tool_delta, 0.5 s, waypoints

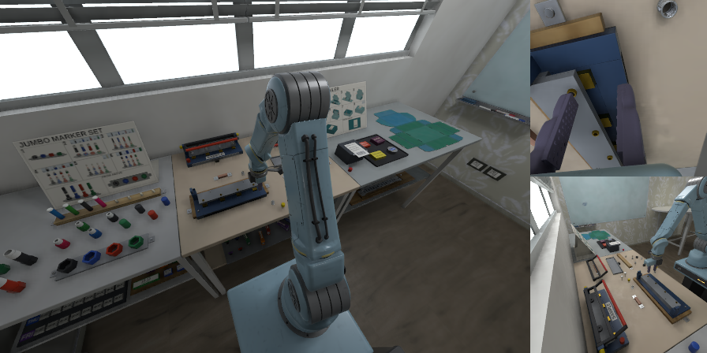R -24 589 508, 1 100 0, 39 0 -92, 38. Head -23 46. Camera 669, 0 72 70, 100 0 0

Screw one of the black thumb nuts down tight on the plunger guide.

R651553518500500500500 E500500
